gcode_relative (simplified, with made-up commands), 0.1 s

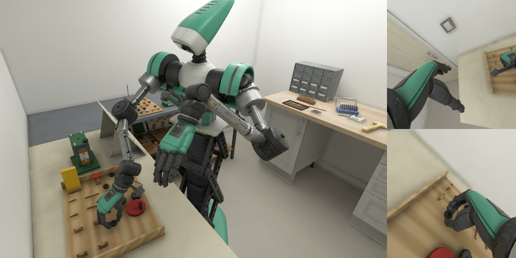R 573 -9 918, 0 0 -100, 96 -27 0, 20, tips 15 26 125, 23 63 126, 6 59 126, -10 40 66, -21 39 59. L 495 226 1234, 0 0 -100, -100 0 0, 96, tips 15 12 123, 21 -106 124, 4 -106 125, -13 -107 122, -28 -104 102. Base. Camera 874 545 1631, -73 -48 -48, -55 83 2

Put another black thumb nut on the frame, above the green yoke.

T1 G91 G1 X0.0 Y0.0 Z0.0 A0.0 B0.0 C0.0 S2.4
T1 M100 (thumb) 0.6 5.5 -2.0
T1 M100 (index) -0.3 -2.5 -0.7
T1 M100 (middle) -0.5 -2.0 -0.8
T1 M100 (ring) 0.0 0.0 -1.0
T1 M100 (little) 0.5 0.0 -1.0
